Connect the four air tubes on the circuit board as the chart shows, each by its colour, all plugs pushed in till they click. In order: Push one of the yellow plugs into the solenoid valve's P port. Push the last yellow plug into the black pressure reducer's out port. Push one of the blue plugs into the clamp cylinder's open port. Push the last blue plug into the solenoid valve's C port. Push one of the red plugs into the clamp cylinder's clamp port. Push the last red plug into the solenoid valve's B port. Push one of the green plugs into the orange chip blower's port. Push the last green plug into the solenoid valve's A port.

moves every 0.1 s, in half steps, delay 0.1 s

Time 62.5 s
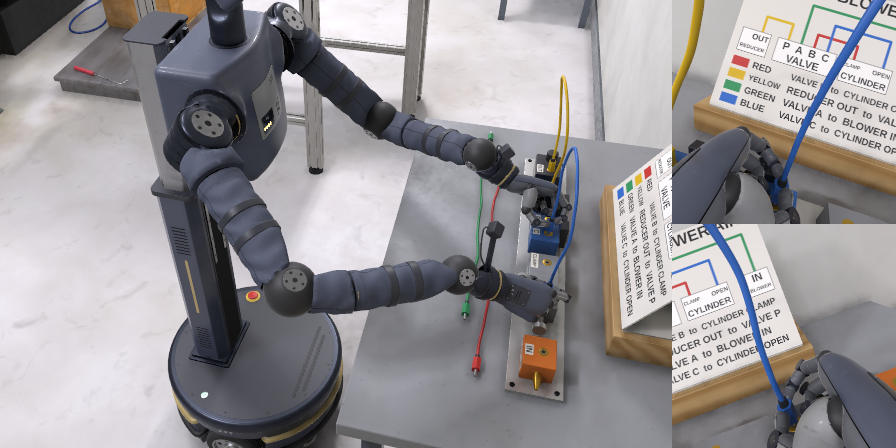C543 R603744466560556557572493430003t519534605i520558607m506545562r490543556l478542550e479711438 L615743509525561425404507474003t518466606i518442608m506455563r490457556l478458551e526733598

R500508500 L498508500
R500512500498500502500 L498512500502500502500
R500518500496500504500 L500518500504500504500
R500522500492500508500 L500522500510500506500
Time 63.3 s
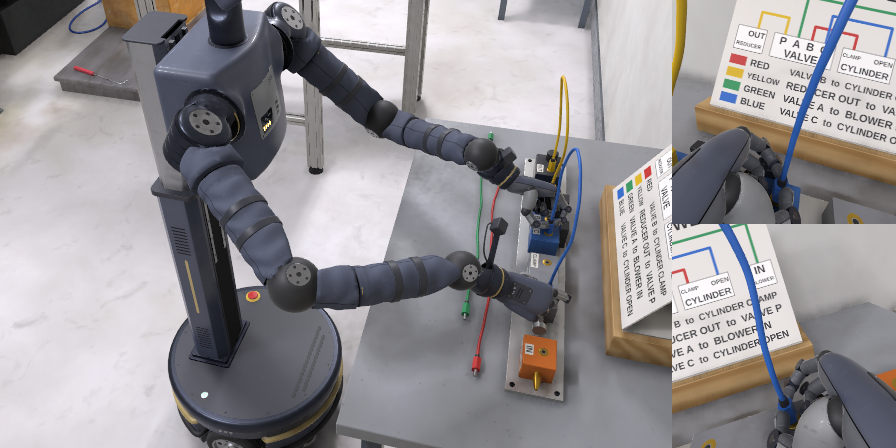C543 R603745467556564552572493431002t519535605i520559607m506545562r490543556l478542550e482707438 L614745510523568431404507475003t519466606i519442608m506455563r490457556l478458551e528731596

R498536498491500512500t500515493 L498536502514500507500
R498536496 L500536502
R498532496 L500534502
R498526496 L500526502
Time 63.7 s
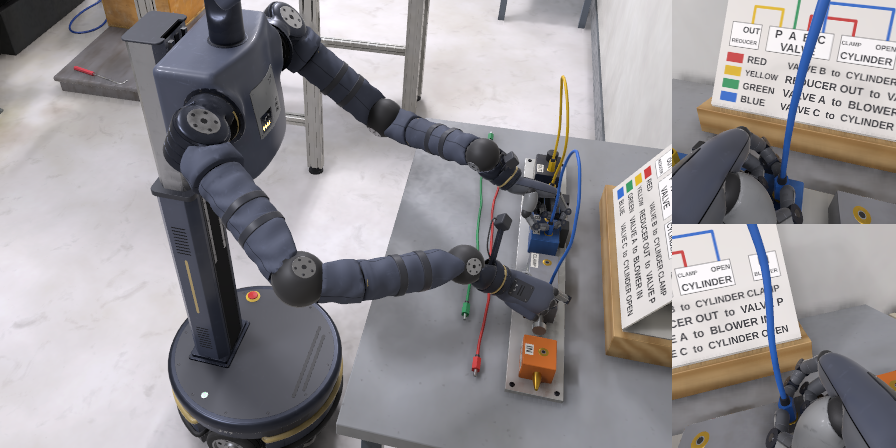C543 R603747467553569549573493431002t520535604i520559607m506545562r490543556l478542550e484706438 L614747510522573435403507475002t521465606i518441608m506455563r490457556l478458551e528730595

R498522496 L500520502
R500514496 L500512500
R500506496 L500506500
R500502496 L500500500
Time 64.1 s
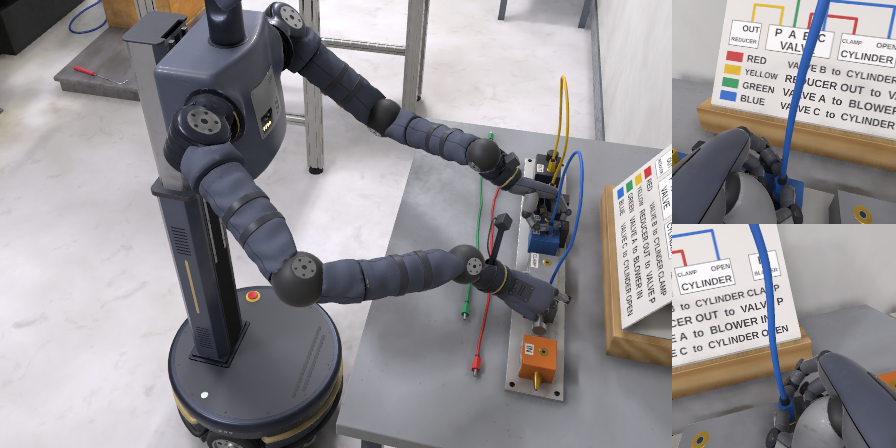C543 R603747466552570549573494432002t520535604i520559607m506545562r490543556l478542550e484705438 L614747510522574436403507475002t521465606i518441609m506455563r490457556l478458551e529729595

R500500498 L500498500
R500500498t500515492 Lt499483490
hold
hold
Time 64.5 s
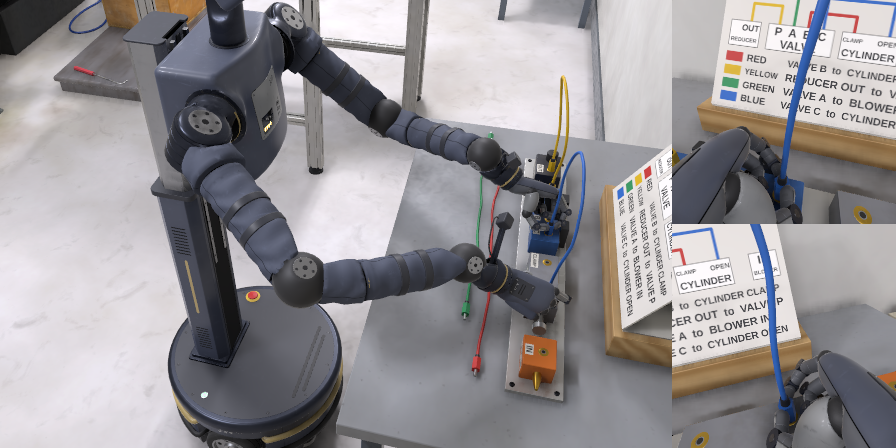C543 R603747466552570549572494431002t520535605i520559608m506545562r490543556l478542550e484705438 L614747510521574436403506475002t520465606i518441609m506455563r490457556l478458551e529729595

hold
hold
hold
Lt499488493i503515491
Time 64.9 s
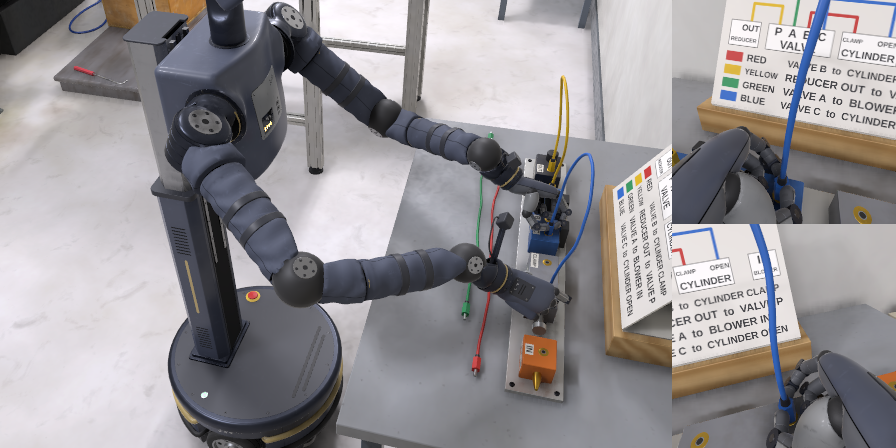C543 R603747466552570549572494431002t520535605i520559608m506545562r490543556l478542550e484705438 L614747510521574436403506475002t520465606i518441609m506455563r490457556l478458551e529729595

Lt498492496i502511494m500500499
Lt498493496i502510494
hold
Lt499491495i502512493
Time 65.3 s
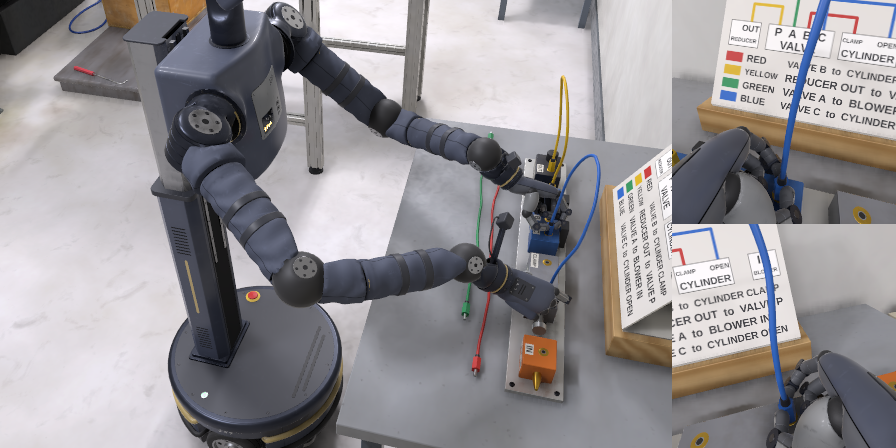C543 R603747466552570549572494431002t520535605i520559608m506545562r490543556l478542550e484705438 L614746510521574436403506475003t520465606i518441609m506455562r490457556l478458551e529729595

R496496492t500508496i500491495 L498496508t500495498i501506497
R485486485t499500500i500499500 L495486518t500499500i500500501e505498522
R471476475494500504500t500498500i500501500 L486476537506500502500t500501500i500498500
R454464464486498509500t500498499i501503499 L477464557516504501500t500503501i500497500
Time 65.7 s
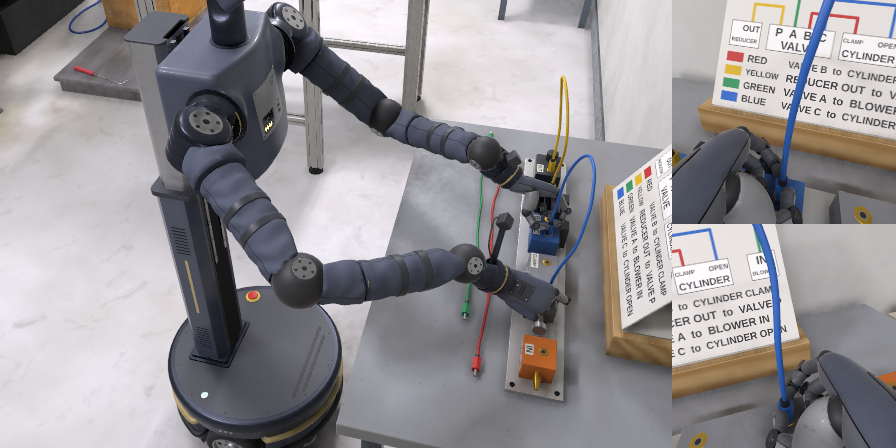C543 R603746465552570549573494431004t520534606i519559608m506545562r490543556l478542550e482704437 L614746511521574436403506475004t520466607i518441609m506455562r490457556l478458551e529729596

R448464468479494511500t500496500i500505500m500500501r500500501 L469468560524508503500t499505500i499493499m500501502r500501501l500501501
R459480482471492515500t499493502i499508500m500499505r500499502l500499501 L470480549530510503500t498508500i499491499m500502506r500501502
R470490493469492520500t498493502i498507500m500499506r500498506l501498505 L472490541536510504500i499494499m500502507r500502506l500501504
R472492495469492522500t498496501m500500506r500499504l500498504e504462492 L472492539536510504500m500502507r500501504l501501504
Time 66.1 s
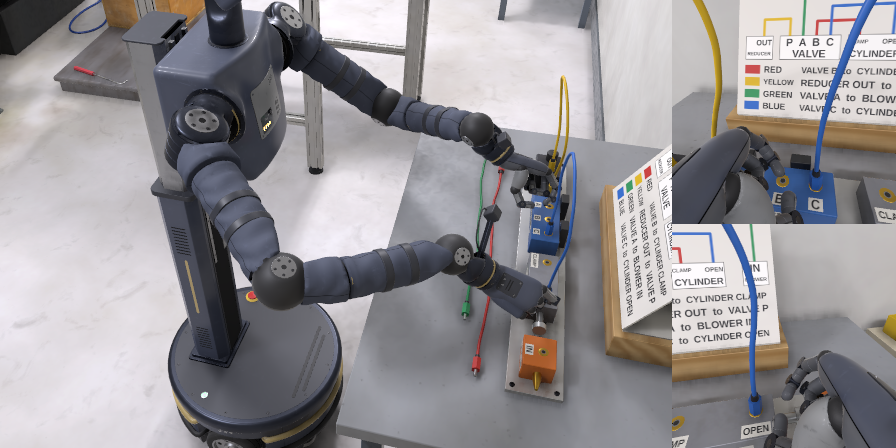C543 R592740458542583536576490435012t519528606i519566608m506544565r490543557l478541551e477696430 L607740524517585451402509482013t519472607i517433608m506456565r490458557l478459551e532727607

R468490496467492520500t498498500i498502500m500500506r500498506l501499506e504466494 L470492540536510504500t499501500m500500506r500502506l501501506
R466490496467492520500i499500500m500500505r500499505e504468496 L470490542536510504500m500499505r500501505
R466492496467492520500m500499504l501500504 L474492543536510504500r500501505l500501504
R468494494467492520500l500500502 L480498547536510504500r500500502l500500502
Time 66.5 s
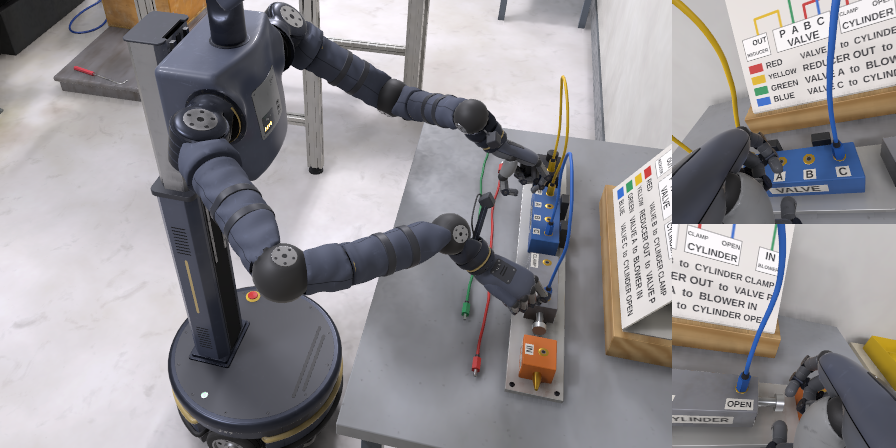C543 R584739457527595517581487443016t517525607i517569608m506544572r490540564l479539558e478689429 L601738534512596475401510491015t517474607i517432608m506457573r490460564l479461558e535722611

R470496491469494520500r500500501 L484500547536510504500r500500501
R469498489469494520500m500500501l500500501 L490500549536510504500
R469498487467492520500 L494502548536510504500e513472521
R471500483467492520500 L496504550536510504500
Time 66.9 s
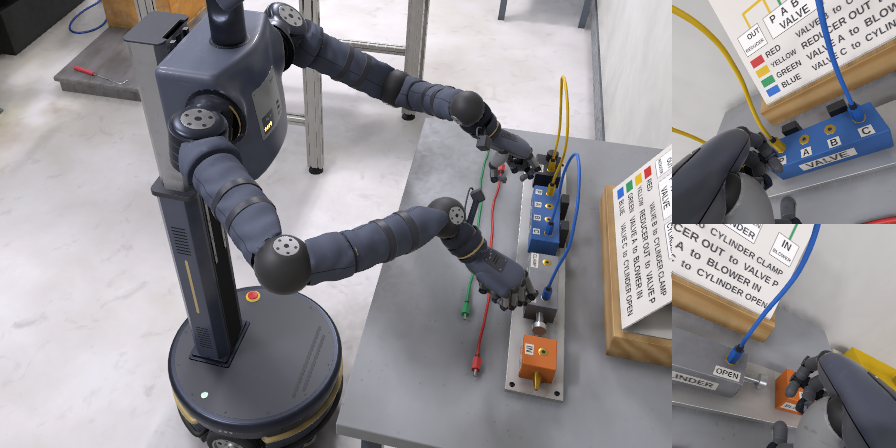C543 R577738454513599494586486450016t517525607i517568608m506543574r490541566l479539559e479685429 L598739545509600501400509501015t517474607i517432608m506456574r490460566l478461559e537718616

R477502481467492520500 L500506550536510502500
R479508477467494520500 L504506550536510502500m500500501
R481508475469494520500 L506508548536510504500
R483510473469492520500 L506510550536510504500
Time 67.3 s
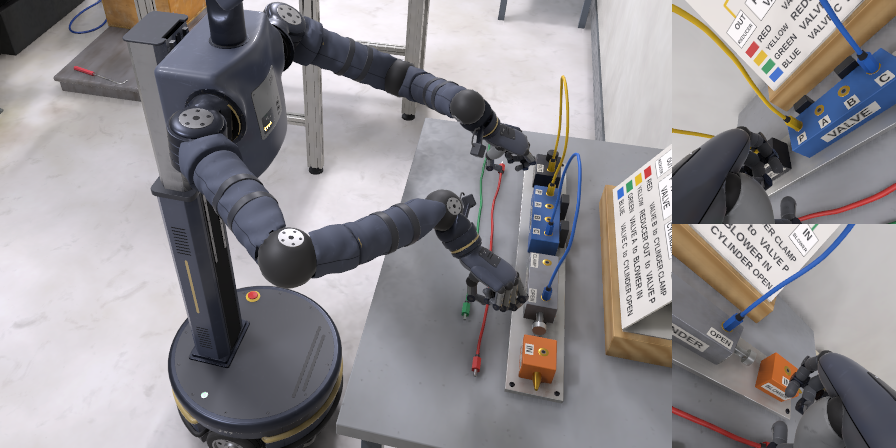C543 R571739449501596473590487458016t517525607i517568608m506544574r490541566l479539560e480683430 L598739556508597524401506510015t517474607i517432608m506456574r490460566l478461559e539714619

R485512473467492520500e514490509 L506510548534510502500
R487514475467494520500e517490511 L506512548534510502500
R489516477467494520500e521496515 L508516548536510504500
R489520477467492520500 L508518546536508504500
